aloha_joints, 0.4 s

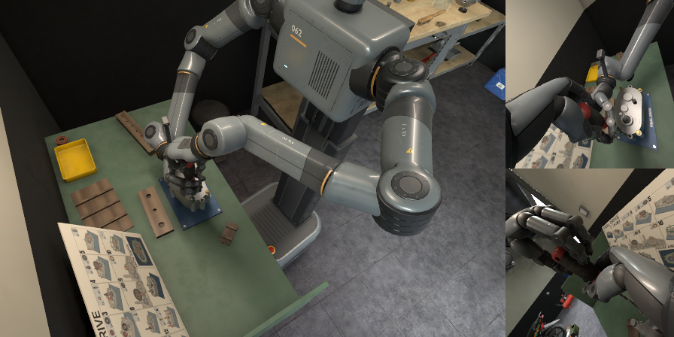R joints 25 44 -60 81 -13 48 143, 475 -7 1084, -49 87 1, 87 49 -1, 3, tips 17 37 123, 24 57 125, 6 57 125, -14 57 121. L joints 77 57 -85 124 62 -43 33, 488 -31 1137, 0 0 -100, -49 87 0, 42, tips 17 -17 124, 26 -76 124, 6 -76 125, -13 -40 67. Torso joints 843. Base. Camera 698 392 1807, -42 -39 -82, -77 62 10
[1.339, 0.994, -1.478, 2.161, 1.088, -0.748, 0.570, 0.44, 0.017, -0.017, 0.124, 0.026, -0.076, 0.124, 0.006, -0.076, 0.125, -0.013, -0.040, 0.067, 0.428, 0.770, -1.040, 1.417, -0.224, 0.846, 2.489, 0.03, 0.017, 0.037, 0.123, 0.024, 0.057, 0.125, 0.006, 0.057, 0.125, -0.014, 0.057, 0.121, 0.843, 0.000, 0.000, 0.000]

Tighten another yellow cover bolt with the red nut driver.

[1.332, 0.996, -1.478, 2.164, 1.066, -0.747, 0.587, 0.44, 0.017, -0.017, 0.124, 0.027, -0.076, 0.125, 0.006, -0.077, 0.125, -0.013, -0.040, 0.067, 0.427, 0.770, -1.040, 1.418, -0.225, 0.845, 2.489, 0.03, 0.016, 0.038, 0.123, 0.024, 0.056, 0.125, 0.006, 0.057, 0.125, -0.014, 0.058, 0.121, 0.843, 0.000, 0.000, 0.000]
